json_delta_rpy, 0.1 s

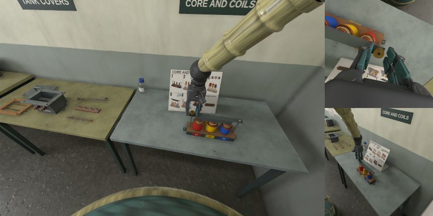R 640 -56 166, 0 -2 -100, -5 100 -2, 38. Base. Camera 132 15 643, 72 13 -68, 18 -98 0

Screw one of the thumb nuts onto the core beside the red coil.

{"arm": {"position": {"x": -0.4, "y": 0.0, "z": 0.0}, "rotation": {"roll": -0.1, "pitch": -0.1, "yaw": 11.5}}}
